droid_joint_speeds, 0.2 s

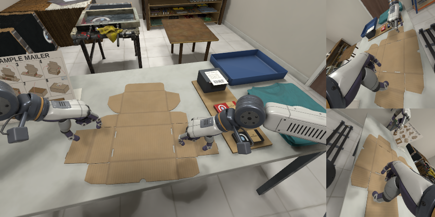R joints 48 74 -63 130 85 -46 -19, 394 -181 60, 4 8 -100, 38 92 8, 42, tips 16 7 121, 15 84 119, 6 44 74, -10 40 66, -22 39 59. L joints 63 61 -60 120 91 -61 -12, 463 152 148, 2 -7 -100, -41 91 -8, 35, tips 16 -12 124, 15 -81 124, 6 -43 73, -10 -40 65, -21 -39 59. Torso joints 640. Base. Head -12 46. Camera 128 -16 553, 68 -14 -72, -21 -98 0

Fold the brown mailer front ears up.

[-0.11, 0.01, -0.07, 0.02, -0.14, 0.12, 0.01, 0.61, -0.001, 0.014, -0.023, 0.001, -0.015, -0.018, 0.000, 0.000, 0.000, 0.000, 0.000, 0.000, 0.000, 0.000, 0.000, -0.41, 0.19, -0.06, -0.03, 0.10, 0.30, -0.67, 0.58, 0.000, -0.008, -0.015, -0.002, 0.012, -0.019, 0.000, 0.000, 0.000, 0.000, 0.000, 0.000, 0.000, 0.000, 0.000, 0.000, 0.000, 0.000, 0.00, 0.00, 0.00]
